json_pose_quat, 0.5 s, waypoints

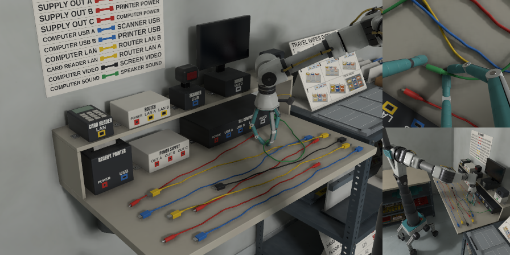R 423 -621 863, -4 -9 -100, 36 93 -10, 27, tips 0 -42 200, 7 4 199, -7 5 199. Base. Camera 107 860 1621, 35 -84 -42, -93 -38 -1
{"arm": {"position": [0.423, -0.621, 0.863], "rotation": [0.009, -0.186, -0.981, 0.048], "gripper": 0.027, "thumb": [0.000, -0.042, 0.200], "index": [0.007, 0.004, 0.199], "middle": [-0.007, 0.005, 0.199]}, "base": [0.000, 0.000, 0.000]}

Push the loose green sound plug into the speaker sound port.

{"arm": {"position": [0.424, -0.620, 0.872], "rotation": [0.064, -0.174, -0.920, 0.345], "gripper": 0.026, "index": [0.007, 0.005, 0.199], "middle": [-0.007, 0.004, 0.199]}}
